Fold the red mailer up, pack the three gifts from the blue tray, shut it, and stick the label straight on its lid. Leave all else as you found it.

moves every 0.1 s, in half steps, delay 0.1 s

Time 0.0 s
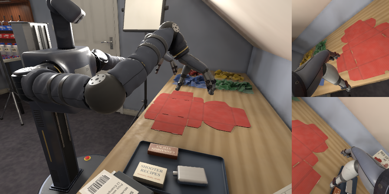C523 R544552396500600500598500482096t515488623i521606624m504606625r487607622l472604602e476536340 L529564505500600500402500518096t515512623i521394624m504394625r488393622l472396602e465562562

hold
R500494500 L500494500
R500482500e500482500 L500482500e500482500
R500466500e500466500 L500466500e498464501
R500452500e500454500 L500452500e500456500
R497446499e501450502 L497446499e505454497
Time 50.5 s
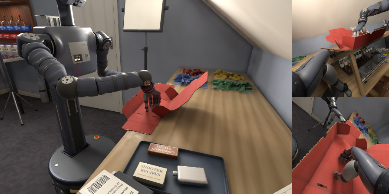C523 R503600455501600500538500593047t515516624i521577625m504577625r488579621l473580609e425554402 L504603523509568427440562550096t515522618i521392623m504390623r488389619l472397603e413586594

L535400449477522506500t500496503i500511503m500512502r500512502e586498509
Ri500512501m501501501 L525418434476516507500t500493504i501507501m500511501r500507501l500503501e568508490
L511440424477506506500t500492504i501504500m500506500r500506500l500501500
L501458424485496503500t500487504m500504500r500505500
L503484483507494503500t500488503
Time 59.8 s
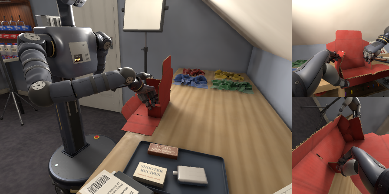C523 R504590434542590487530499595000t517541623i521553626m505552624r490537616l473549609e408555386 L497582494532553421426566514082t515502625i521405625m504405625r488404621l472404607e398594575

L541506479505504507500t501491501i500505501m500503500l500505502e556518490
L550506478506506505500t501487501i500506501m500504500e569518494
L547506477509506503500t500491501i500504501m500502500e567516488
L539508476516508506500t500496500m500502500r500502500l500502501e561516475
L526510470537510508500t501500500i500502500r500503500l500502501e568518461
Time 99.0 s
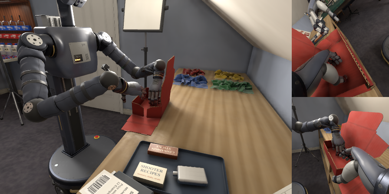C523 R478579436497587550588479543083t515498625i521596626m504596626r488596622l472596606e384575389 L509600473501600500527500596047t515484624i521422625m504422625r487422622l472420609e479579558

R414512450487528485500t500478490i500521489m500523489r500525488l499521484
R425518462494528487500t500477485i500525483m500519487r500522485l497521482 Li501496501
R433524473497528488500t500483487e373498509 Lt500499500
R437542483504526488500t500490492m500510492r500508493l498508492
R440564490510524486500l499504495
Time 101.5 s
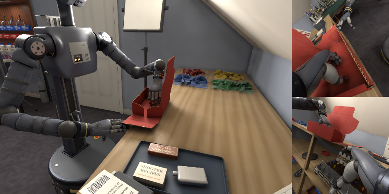C523 R464612416549576543579440515096t515475616i521617618m505615620r488617615l472614595e349588403 L509600473502600500526499597047t515484624i521422625m504422625r487422622l472420609e479578558

R577388481489432469500t500504502i500489506m499489505r500489505l500490507 Li502497502m500500501
R586392509496430469500t500504502i501495501m500489502r500489503l500491506
R591404534501432473500t500507504i502496498m500488500r500490501l501492505 Lm500499501
R594428552504438478500t500508504m500489499r500488500l500492504
R590444560506446484500t500512504i501499499m500490500r500489500l500490504 Lt501500500i501495501
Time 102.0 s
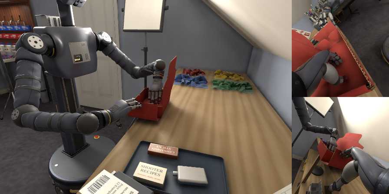C523 R484585417536567564539426556095t515483621i520591626m504596625r488599622l472598605e392579396 L509600473501600500526500596047t514484624i521423626m504423625r487422622l472420609e479578558

R566468561503466491500t500513503i501498500m500495500r500495500l500495502 Lm500499500
R538490556501486497500t500503501m500500501r500493500l500494502
R521510551496498501500t499506502i500495500m500501500e512504514
R518518548494500502500t498511503i500495500m500496500r500498500l500502499 Li501495501
R517522539491502504500t498515504i500495500m500494499
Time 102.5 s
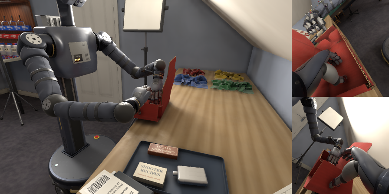C523 R495580432525566571522425562088t517486623i521587625m504591626r488587622l473586610e407573401 L509600473501600500526500596047t515484624i521423626m504422625r487422622l472420609e479578558

R515524533489502505500t499518505
R513530530485500506500t499519505i500497500l499504499 Li501493501
R509526520477500509500t500512502m500499500
R506522513475500510500t500510501i500498500m500499500
R506522508475502510500t500508500i500498500m500499500
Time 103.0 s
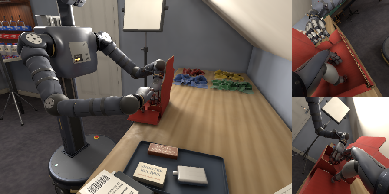C523 R498586438521579558526438574065t515503627i521582626m504585625r488588622l473590609e409572401 L509600473501600500526500596047t515484624i521423625m504421625r487422622l472420609e479578558

R506522505472500509500t500508500i500498500m500499500 Lm500501500
R504522502471500510500t501508500i500498500m500498500
R502520496467500513500t501508500i500498500
R500522490463500513500t501508499i500497500
R501518487463500513500t501507499m500499500
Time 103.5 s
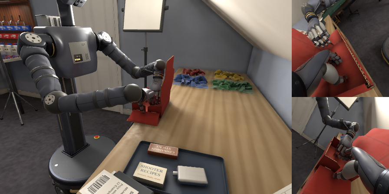C523 R497591438512593534531464588051t515515627i521579626m504583625r488588622l473590609e411567398 L509600473501600500526500596047t515484624i521423626m504421625r487422622l472420609e479578558

R500518486464500515500t500487498i500510500m500505501 Lt499500500i501493500m501502500
R499514491466500514500t499483498
R499512496465500512500t499482497m500505500
R501510497477500509500t499489498e513478494 Lm500502500
R502506499491500504500t500494498
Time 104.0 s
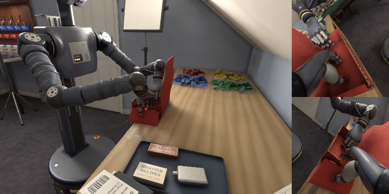C523 R496595434501600501533499594071t515502624i521588626m504588625r488588622l473590609e416560396 L509600473501600500526500596047t515484624i521422625m504421625r487422622l472420609e479578558

hold
Rt501501500 Lm500503501
Rt501503501 Li500494502
Rt501505501
Rt501506501
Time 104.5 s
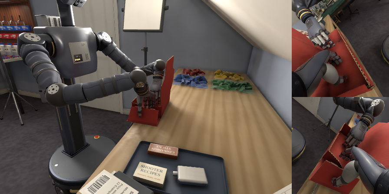C523 R496595434500600499534501594074t515499623i521588626m504588625r488588622l473590609e416560396 L508600473502600500526500596047t515484624i521423625m504422625r487422622l472420609e479578558

Rt501506500 Li501493501
Rt501505500 Li501492501
Rt501505500
Rt500505500 Lt501500500
hold
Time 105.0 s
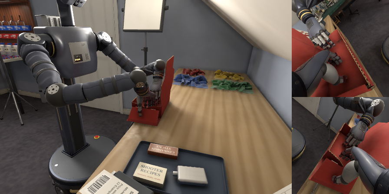C523 R496595434500600499534501594069t515505624i521588626m504588625r488588622l473590609e416560396 L508600473501600500527500596046t515484624i521423626m504422626r487422622l472420609e479578558

Rt501505500 Li501491501
Rt501504501
Rt501504501
Rt501505501 Li501491500
R502490496t501497501i500508500m500507500r500508500l500506497
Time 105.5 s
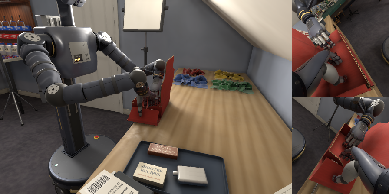C523 R496595434500600500534500594068t515505624i521588626m504588625r488588622l473590609e416560396 L508600473501600499527500596046t515484624i521423626m504422626r487422622l472420609e479578558

R500466490t501487500i500513500m500516500r500516500l500509496 Li501491500m500502499
R496442476t501483498i500516498m500517500l499513494 Li501491501
R492430464t501486497m500511500r500509500 Li501491501m500502500
R488444455t500493499i500505499r500505500 Lt499501500
R489472452 Lm500499500
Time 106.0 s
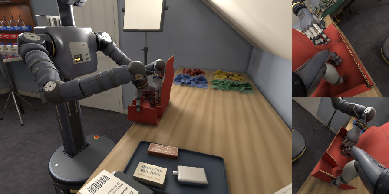C523 R494581428500600500534500594096t516488622i521606624m504606625r487606622l472604603e415554391 L509600473501600500526500596045t515483624i521422625m504424625r487422622l472420609e479578558

R486494451 Lm500498500
R488502450
R487502449
R484502448 Lt499502501
R489502459
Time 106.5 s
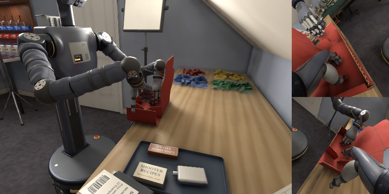C523 R490580416500600500534500594096t516487623i521606624m504607625r487607622l472604602e410553387 L509600473501600500526500596046t515483624i521422625m504422625r487422622l472420609e479578558

R495504479 Lm500499501
Lt499503500
Li501493502m500500501
R504502499
R507516500500498500500
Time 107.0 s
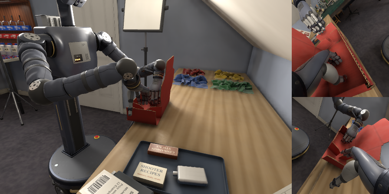C523 R488580412500600500534500594096t516487623i521606624m504607625r487607622l472604602e409553386 L509600473501600500526500596048t515485625i521422626m504422625r487422622l472420609e479578558

R508540502500494500500 Lt500499500
R509554503501492502500
R508552504
R506544505 Lm500499500
R505536507 Li501492500m500499499
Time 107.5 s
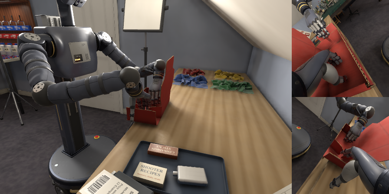C523 R489590413500600500530500595096t516487623i521606624m504607625r487607622l472604602e409557389 L509600473501600499527500596047t515485625i521422626m504423626r487422622l472420609e479578558

R505526507
R507518507
R508512512 Lt501500500
R508508512 Li501493501
R507506510 Lm500501501
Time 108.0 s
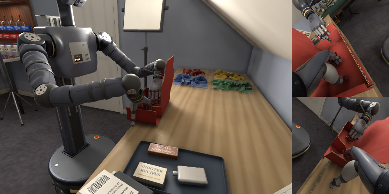C523 R490594416500600500530500595096t516487623i521606624m504607625r487607622l472604602e410559390 L509600473501600500526500596048t515484624i521422625m504422625r487422622l472420609e479578558

hold
Li501494501
Lt501499500
Rm501500500
Rt503519502m500501500
Rt504529503
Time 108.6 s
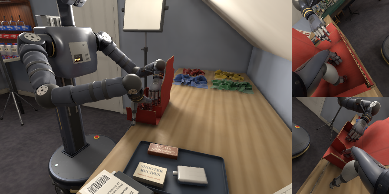C523 R490595417500600500530500595096t516491624i521606624m504607625r487607622l472604602e410559390 L509600473501600500527500596047t515485624i521422625m504422625r487422622l472420609e479578558

Rt504541502
Rt502531500m501487500 Li500494501
Rt502524499m501484501
hold
hold
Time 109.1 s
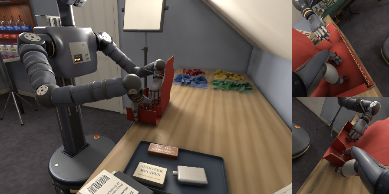C523 R490595417500600500530500595048t521536625i521606624m504593626r487607622l472604602e410559390 L509600473501600500527500596047t515485624i521422625m504422625r487422622l472420609e479578558

Lt501498500
hold
hold
Rm500485499
Rm499487501
Rm499484498
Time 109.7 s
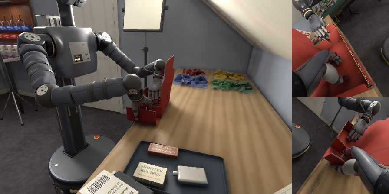C523 R490595417500600500530500595040t521539625i521606624m504581626r487607622l472604602e410559390 L509600473501600500527500596047t515484624i521422625m504422625r487422622l472420609e479578558

Rm500485498
Rm500485497
Rm500486497 Lt501498499i501494501
Rm501487497
Rm501487496
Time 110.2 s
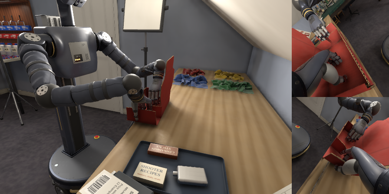C523 R490595417500600500530500595029t521539625i521606624m504559622r487607622l472604602e410559390 L509600473501600500527500596045t516482624i521422625m504422625r487422622l472420609e479578558

Rm501487496 Lt500501500m500499500
Rm500489496 Lt499502501
Rt499502498m501487493
Rt497501498m501486491
Rt496501498m502485489
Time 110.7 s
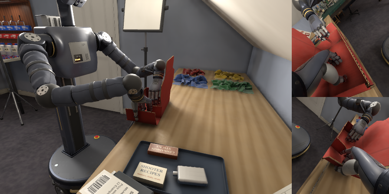C523 R490595417500600500529500596028t520535625i521606624m503550621r487607622l472604602e410559391 L509600473501600500526500596046t515483624i521422625m504422625r487422622l472420609e479578558

Rt496506497
Rt496513495m500486489
Rt497520493m500486489 Lt500502500
R502498496498502501500
R504490499494502502500t495511498m499497498
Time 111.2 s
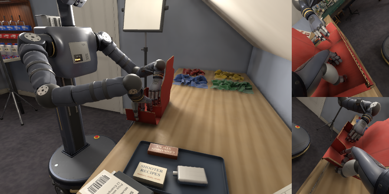C523 R491595418500600500529500596027t519535624i521606624m505548619r488607622l472604602e410559391 L509600473501600500526500596046t515483624i521422625m504422625r487422622l472420609e479578558

R505484504492502503500t495518496m499495497 Lt499502500i501495501
R507480507492500503500t496524493m500492496 Lm499500500
R510480510492500503500t497527490m502488493
R511480512492502503500t497524490m503486491
R512480514492502503500t495518492m502485490
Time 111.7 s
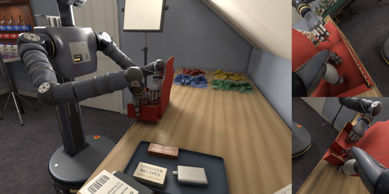C523 R491590420498600493530507595024t515540625i521606624m502553622r488607622l472604602e413556391 L509600473501600500526500596047t515485624i521423625m503422625r487422622l472420609e479578558

R512478514491500501500 Lm501500500
R513480515491500501500e514478500
R512482518492502503500e517480503
R512482518492502503500
R512484521494500502500
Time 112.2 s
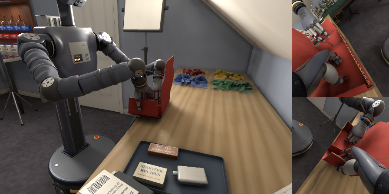C523 R492585423495599485530516594024t516540625i521606624m505552621r488607622l472604602e417552392 L509600473501600500526500596047t515485624i521423625m504422625r487422622l472420609e479578558

R511486516496500501500
Lt500500501
hold
hold
Lt500500499i501494501
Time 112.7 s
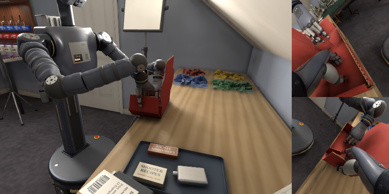C523 R493583425495598483529518594024t516540625i521606624m505552621r488607622l472604602e418551393 L509600473501600500526499596047t515484625i521422625m504422625r487422622l472420609e479578558

Lt500500499
R508498504
R511492512502500499500
R512488518504500499500
R514486520506500498500
R514488520508500497500
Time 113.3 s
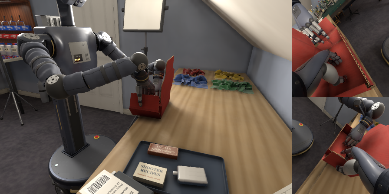C523 R494581429495599485529516594025t516540625i521606624m505552621r488607622l472604602e420550394 L509600473501600500526500596047t515484624i521422625m504422625r487422622l472420609e479578558

R515490521508500497500
R514494524509500496500
R515496526509502496500
R514498520508502497500
hold
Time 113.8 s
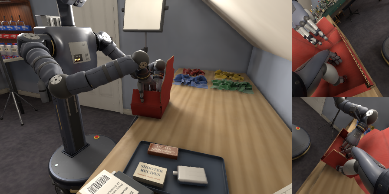C523 R496579435497600492529509595025t516539625i521606624m505553622r488607622l472604602e421551396 L509600473501600500526500596047t515484624i521422625m504422625r487422622l472420609e479578558

R508502502503500498500
hold
hold
Rt491481500m501510500
Rt490475500m501509500
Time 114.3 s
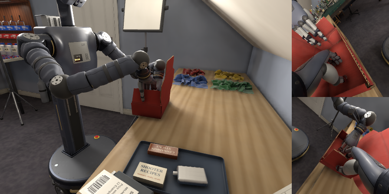C523 R496579435497600493529507595025t516539625i521606624m505553622r488607622l472604602e421551396 L509600473501600500526500596047t515484624i521422625m504422625r487422622l472420609e479578558

Rt488461499m501513504
Rt493457495m502517506
Rt496467494m502518505
Rt497481494m501516503
Rt498499499m499517501
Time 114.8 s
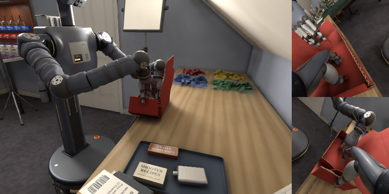C523 R496579435498600493529507595090t502486620i522606624m508576627r488607622l472604602e421552396 L509600473501600500526500596047t515484624i521422625m504422625r487422622l472420609e479578558

Rt499507502m498517500
Rt500509503m497516499 Lt500500501i501494502
Rt500507502m498516498
Rm499512498
Rt500503501
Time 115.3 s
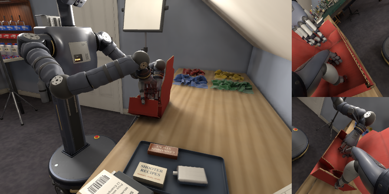C523 R496579435498600493529507595096t500492622i521606624m505602627r488607622l472604602e421552396 L509600473501600499526500596047t515484625i521423626m504422625r487422622l472420609e479578558

Li501494500
Lt500500499
hold
hold
R499502481518502495500t515493500m499500500
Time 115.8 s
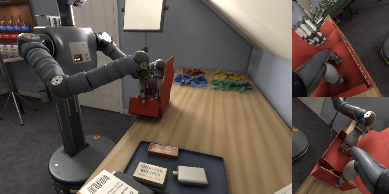C523 R496579435498600493529507595096t500494623i521606624m505606626r488607622l472604602e421552396 L509600473501600500526500596047t515484624i521422625m504422625r487422622l472420609e479578558

R494504463536506490500
R490506454546506486500
R492508460545504484500
R493510466545502484500
R495514467544500487500
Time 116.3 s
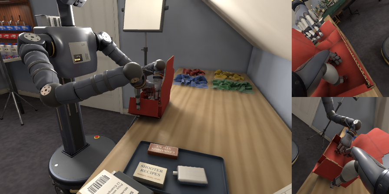C523 R494579428510596526531472591096t515488623i521606624m504606626r488607622l472604602e410562393 L509600473501600500526500596047t515484624i521423625m504422625r487422622l472420609e479578558

R495520472544500487500
R497526478545500484500
R499530491549500483500
R503530505549500483500
R510524522534500489500
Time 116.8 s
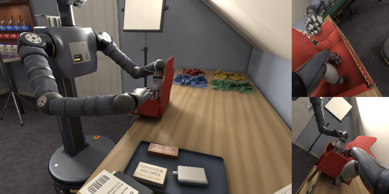C523 R493584425522574564524432569096t515487623i521606624m504606626r488607622l472604602e407572399 L509600473501600500526500596047t515484624i521422625m504422625r487422622l472420609e479578558

R515512536517500496500
R512504528506500498500
hold
hold
hold
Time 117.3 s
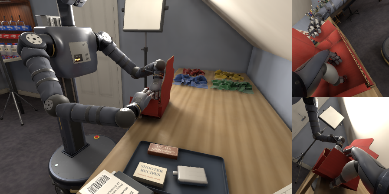C523 R495585430525564572521423561096t515487623i521606624m504606626r488607622l472604602e407575403 L509600473501600500526500596047t515484624i521422625m504422625r487422622l472420609e479578558

R506500501
R505496504t500501501
R505492504
R505492504e498496494
R506494505t500503501
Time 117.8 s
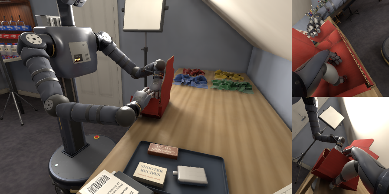C523 R495584431525564572521424561096t515487622i521606624m504606626r488607622l472604602e407574402 L509600473501600500526500596047t515484624i521422625m504422625r487422622l472420609e479578558

R506494505t499502501
R505494507t499502501
R505494507
R505494507
R506492505
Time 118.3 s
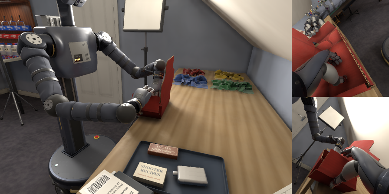C523 R496582433525564572521424561096t515488623i521606624m504606626r488607622l472604602e407574402 L509600473501600500526500596047t515484624i521422625m504422625r487422622l472420609e479578558

R506494505
hold
hold
hold
R506498508t500501500i500492501m500492499r500491500l500494503
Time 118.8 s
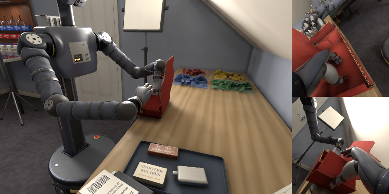C523 R496580434525564572521423561096t515488623i521606624m504606626r488607622l472604602e408574402 L509600473501600500526500596047t515484624i521422625m504422625r487422622l472420609e479578558

R510492518i500488501m500488500r500488500l501491505
R510496522498498501500t501500500i500490501m500488500r500489499l500493503
R509504520497498502500t500501500m500499500l500496502
R507516510491500504500t500508503i500500501m500502500r500498500
R504526499485502506500
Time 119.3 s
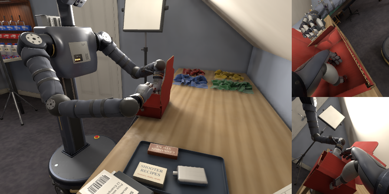C523 R498580439524567570522426564094t515487623i521594626m504596625r488594621l472596607e409574403 L509600473501600500526500596047t515484624i521422625m504422625r487422622l472420609e479578558

R504532499477500509500t500510503i500499500m500499500r500498500l500498501
R507532507472500509500t500507502i500497500m500498500r500497500l500498501
R508526512472500509500t500506502m500497500r500497500l500497501
R507522510474500511500t500506502i500497500m500497500r500497500l500499500
R505522504472500512500t500507502i500497500m500497500 Li502494501
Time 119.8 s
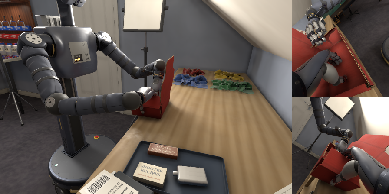C523 R498587439518584552527445579083t515495625i521592626m504594625r488591622l472594607e410571401 L509600473501600500526500596047t515484624i521422625m504422625r487422622l472420609e479578558

R504524499469500511500t500508502i500496500m500497500r500498500l500496501
R501522494465500512500t501509502i500496500m500497500l500495502
R500520490463502513500t501509501i500495500 Li501494501
R499520488464502515500t501510501i500494500m500498500r500498500e512470482
R499522484464500515500t500509501i499492500m500498500r500497500l501491503
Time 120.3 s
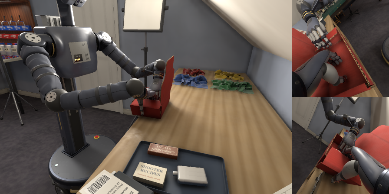C523 R498591438509597523531475592073t515502626i521591625m504590625r488589622l472597606e413565398 L509600473501600499526500597047t515484624i521421625m504422625r487422622l472420609e479578558

R496524483462500516500t499507500i499489500m500497500l500499500
R496526483464502515500t499508500i500488501m500496500r500498500l500498501
R496524483476504511500t499508500i500488501m500496500r500497500l500499501
Rt500510499i500488500m500496499l499500500 L498530501t500499500
Rt500510499r500497500l500494503 Lt500495500i500503500m500501500
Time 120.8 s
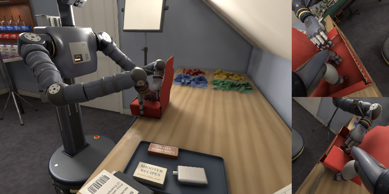C523 R497593436502600500532499595064t514508626i521588625m504585625r488585621l472603603e416560397 L508600474501600499526500596048t515484624i521419625m504422625r487422622l472420609e479579558

Rt500511499i500487500l500492504 Lt501490499i500506500m500502500
R501514487t500510500m500499500r500497500l500496502 Lt501487498i500507499m500503499
Rt500510500m500498500 Li500507500
Rt500508500i500490500m500499500 L501528504t500496500m500501500
Rt500501501i500493501m500502501r500499500 Lt499510502i500502501m500498501
